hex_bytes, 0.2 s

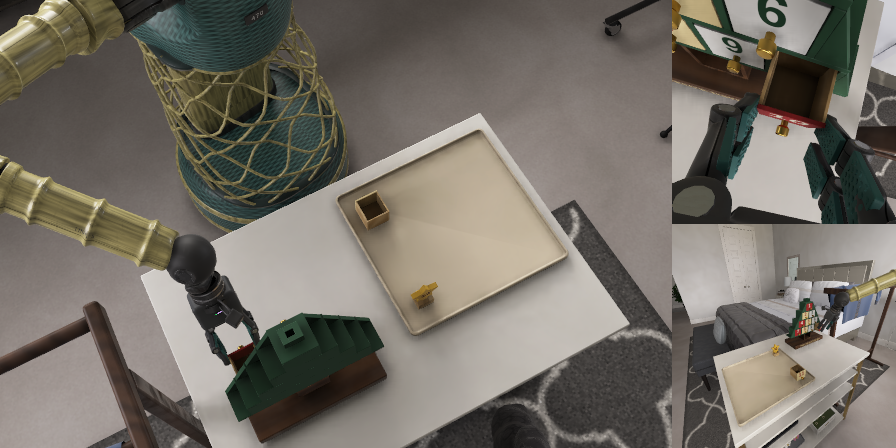R -271 1366 374, 21 90 -39, -89 0 -46, 53. Base. Camera 1491, -6 91 41, 100 6 0

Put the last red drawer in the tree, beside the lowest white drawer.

8C1803868800800800913800800800
